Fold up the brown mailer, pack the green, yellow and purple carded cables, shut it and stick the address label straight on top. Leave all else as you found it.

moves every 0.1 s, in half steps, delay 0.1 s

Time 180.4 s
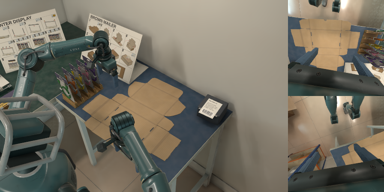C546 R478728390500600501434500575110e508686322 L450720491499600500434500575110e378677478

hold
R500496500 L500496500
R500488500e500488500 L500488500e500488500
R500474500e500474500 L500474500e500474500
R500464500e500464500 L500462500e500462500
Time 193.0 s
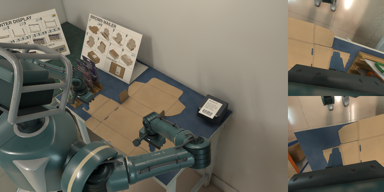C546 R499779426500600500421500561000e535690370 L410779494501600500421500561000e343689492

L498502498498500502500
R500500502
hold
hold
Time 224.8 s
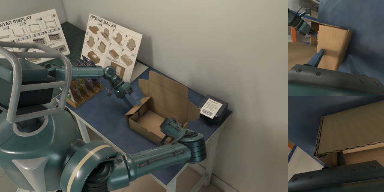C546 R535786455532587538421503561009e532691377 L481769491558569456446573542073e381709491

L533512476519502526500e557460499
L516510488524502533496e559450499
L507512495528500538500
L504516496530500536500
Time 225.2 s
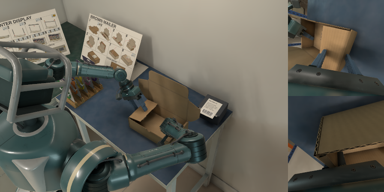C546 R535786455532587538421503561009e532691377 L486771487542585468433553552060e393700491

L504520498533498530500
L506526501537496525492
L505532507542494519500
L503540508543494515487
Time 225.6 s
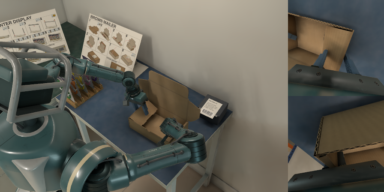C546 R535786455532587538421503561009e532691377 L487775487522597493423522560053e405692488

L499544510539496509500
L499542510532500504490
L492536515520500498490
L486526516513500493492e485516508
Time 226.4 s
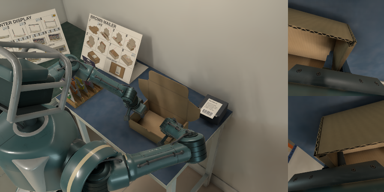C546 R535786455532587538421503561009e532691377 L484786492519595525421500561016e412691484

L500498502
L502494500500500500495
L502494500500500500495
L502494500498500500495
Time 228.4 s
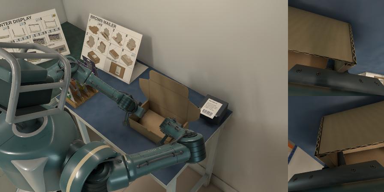C546 R535786455532587538421503561009e532691378 L485786494530587540422499562010e410694485

R500508502
L497530506
L497532506506498501504
L495536507508498503500
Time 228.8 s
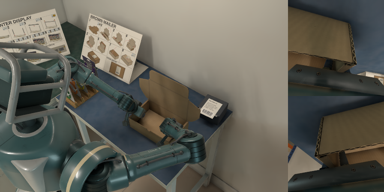C546 R535786455532587538421502561018e532691378 L485786494530587540422498562018e410694485

L495540507509500505500e505532489
L495540507
R502506502500500500508 L497536506506498501504
R502500502502502500500 L500512504503498494500
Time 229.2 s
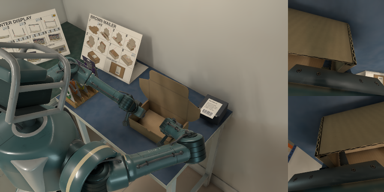C546 R535786455532587538421502561018e532691378 L485786494528587541422495563026e410695484

R504494504506502501500 L504490502499498488500
R504494504506502501500 L504486502
L502492502503500494500
R502498500
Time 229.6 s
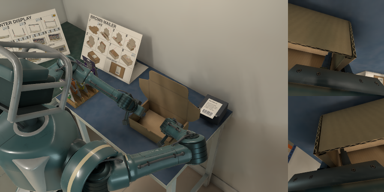C546 R535785456532586540421500562026e533691376 L486784494531586540422500562026e408694486

hold
R500500500
hold
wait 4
R498500498e500494502
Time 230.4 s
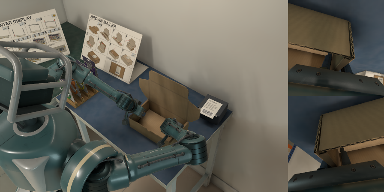C546 R535785456532586540421500562026e533691376 L485784494532586540422500562026e408694486

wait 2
R500502500
hold
R496502502 L496500502
R487500505 L487500505
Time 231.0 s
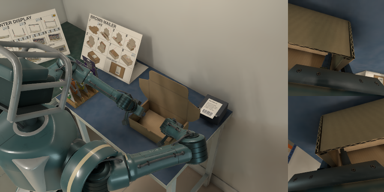C546 R535785455532586540421500562026e533691376 L485784494532586540422500562026e407694486

R473500511 L473500511
R458500517 L456500515500498500500e468490518
R445500522500498500500 L443500521e459488521
R439500525 L437502525e451488522
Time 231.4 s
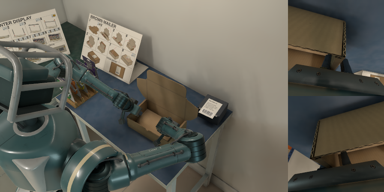C546 R530785458532586540421500562026e532692379 L480784496532586540421500562026e403693489

R437502525 L435502524500498500500e445488522
R441502521500498500500 L439502523e448496518
R453500519 L451502518e448504514
R468500512 L466502512e457512509
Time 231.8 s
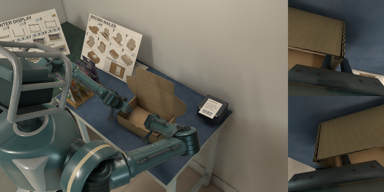C546 R515785463531586541420500560026e527694388 L465784502532586541420501561026e389691494

R483472508 L479472508500500502500
R494424501500498500500e511448495 L490420503502502504500
R506396499500492500500 L490392501501508508500
R517400494502482500500 L478400499498516516500
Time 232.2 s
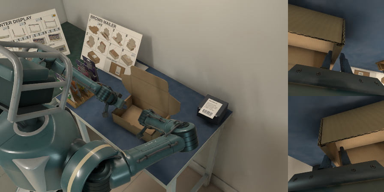C546 R512777465531585542420500560026e527689388 L461776503531586541421499561026e383687495

R527420493504468500500 L462422500497526528500
R539438491504454500500e526448433 L446440500497536540500e474430497
R546454489504448500503e522454434 L437456501497540544500e481442494
R544464489504450500500e515460445 L437468501497538542500e480468496
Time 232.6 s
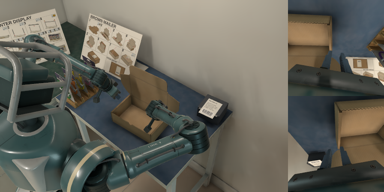C546 R518759463520585549408499540026e533677376 L453758503521591535435486575026e377671496

R539470491504452500500e507462459 L439476501497536540500e478488499
R535472494506454499500e506478462 L443478501498534538500
R530474498506456499500e511512461 L447476502498532536500
R526474499504458498500e512540465 L449476502498532536500
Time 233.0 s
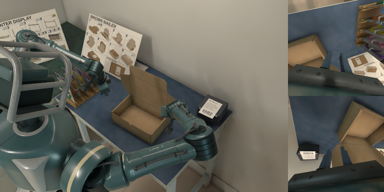C546 R527751461499583556400498500029e536671364 L438751503500596529468472591026e371665495

R524472503504452498500e510554469 L443474503497534540500
R519466506506444499500e506556487 L433470504497540544500e484496498
R519462508506438501500e499542510 L427466505496544548500e482496498
R517460512506436499500e494526534 L423464505496546550500
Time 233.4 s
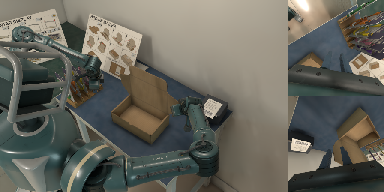C546 R532746461481582554405498469029e538680360 L427745504482594530499469595026e369662494

R514460514508434499500e489516555 L423460507498546552500
R515460512508434499500 L422460509498546554500
R511468509506450499500 L426466511498544550500
R504486504502476500500 L432476514497540544500
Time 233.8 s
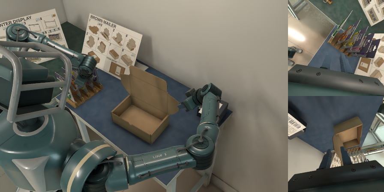C546 R536737464456579542431500428029e535684370 L410737505459583538542480588026e366657493

R500498500 L437492519498530534500
L445512526499520524500e466520502
R502500500500500498500 L461520524500512514500e469528504
L482512512e481518504
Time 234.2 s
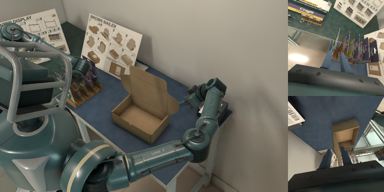C546 R536735464451579538439500421029e534684375 L395736510449571548566497575026e358659492

hold
L500500498500500500500
L500500500
hold
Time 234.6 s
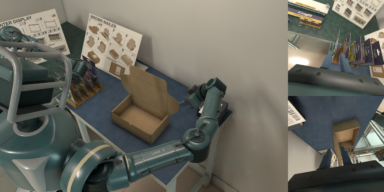C546 R536735464452579538439501421029e534684375 L394737511449571549567497574026e358660493

L493508507
L482522516e475528503
L476530519500500500490e471534503
L478528518e478528501
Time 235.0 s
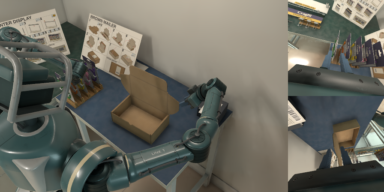C546 R536735464452579538439501421029e534684375 L392739512449571549567497574026e355663493

L486518512500500500490e486520500
L493510509e488514501
L495506505500500500491e496504500
hold
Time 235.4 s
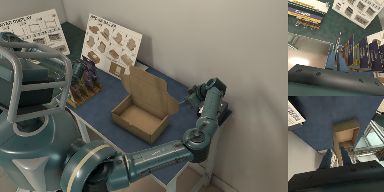C546 R536735464452579538439501421029e534684375 L389743515449571548567498574009e352667493

hold
hold
L500486498498500500500
L502456496496500498500
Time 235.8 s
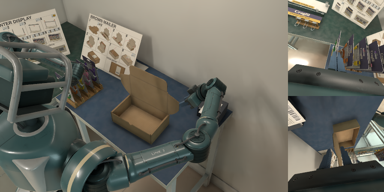C546 R536735464452579538439501421029e534684375 L388743516449571549567497574000e352667493

L509440489493500491500
L520446480488500482500
L533460474481502474500
L546474467474502465500
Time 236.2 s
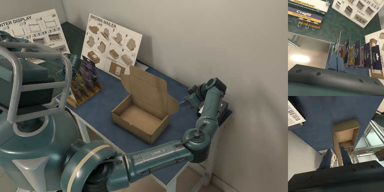C546 R536735464452579538439501421029e534684375 L392732513457579543567496574000e344663490

L557482462468502460500
L563486463467502456500
L568486468465504454500
L574488474465504454500e485506494
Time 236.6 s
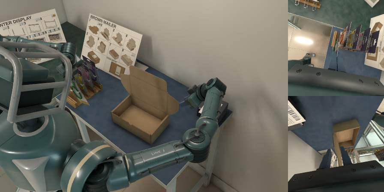C546 R536735464452579538439501421029e534684375 L405728505485596523567493574000e338665488

L582490486465502454500
L591488493465502454500
L597488499465502454500
L600490502465502452500
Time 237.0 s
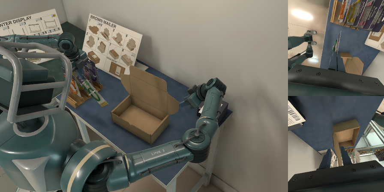C546 R536735464452579538439501421029e534684375 L423725502520598497565489575000e340667489

L578492503474502463500
L538496504488502482500
hold
hold
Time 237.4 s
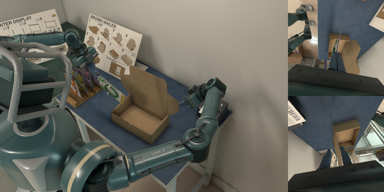C546 R536735464452579538439501421029e534684375 L436723502539590482564487576000e343670491

hold
hold
hold
L498502498
hold
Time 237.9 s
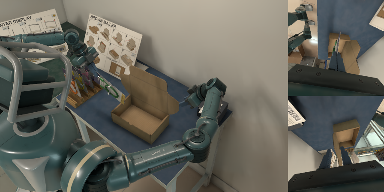C546 R536735464452579538439501421029e534684375 L436723502540590482564487576000e343670491

hold
hold
L542524487498500486500e517508508
L585548476495502471500e536522516
L600558470494504467500e544530517
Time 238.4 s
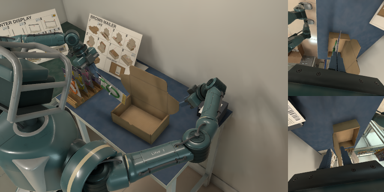C546 R536735464452579538439501421029e534684375 L439725501543588482563485576000e344671491

L598556471494502465500e550542518
L594556475494502465500e548552516
L583558478498502468500e549552512
L559568491505502474500
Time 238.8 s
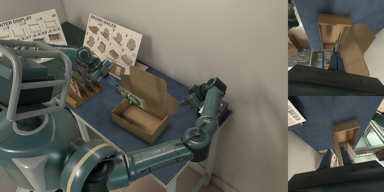C546 R536735464452579538439501421029e534683375 L461738495563574477560473576000e354679495

L536572506513500479500
L518576516516500482500
L508578519518500484500
L506570517518500486500
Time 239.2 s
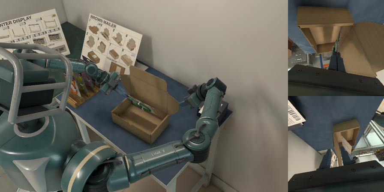C546 R536735464452579538439501421029e534684375 L470754495574564481555459573000e360691495

L507558513513500489500
L503548508509498493500
L502536504507498495500
L502522502e505512495
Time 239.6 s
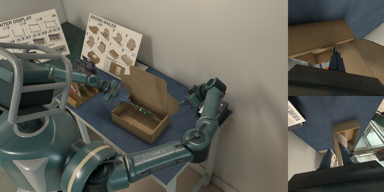C546 R536735464452579538439501421029e534685375 L471767498579560487551447568000e360703493

L502510500502500500510
L500504500500500500508
hold
hold
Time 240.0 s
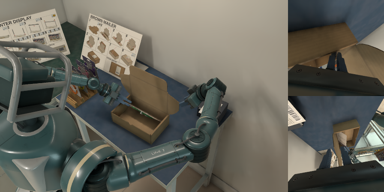C546 R536735464452579538439501421029e534684375 L471770498580559488550445567007e361704493

L500500500500500502540
L502500500504496504500
L502500502507494507500
L504498504509492509500e530446516
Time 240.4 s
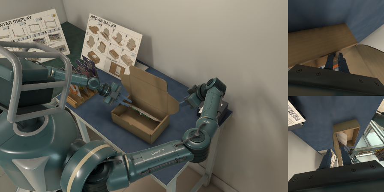C546 R536735464452579538439501421029e534684375 L471770498579561490550446567019e362702493

L502498500507494509500e527454511
L502498496507494509500e504496500
L502500502511490511500e487532492
L500498514516482518500e491540491
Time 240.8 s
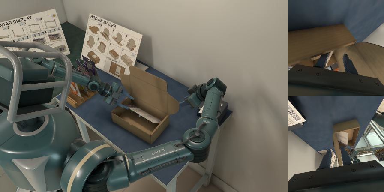C546 R536735464452579538439501421029e534684375 L472770498574567498551445566047e365698495

L502494516519478524500e507532493
L504492515521474529500e529516497
L504490515525470531500
L505492513528468536500
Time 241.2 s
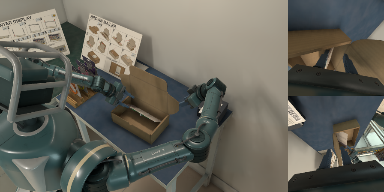C546 R536735464452579538439501421029e534684375 L472769501562577517551445566047e368702494

L503494508528468538500
L496504496519476530500
L486520482504490519500
L479530475492498513500
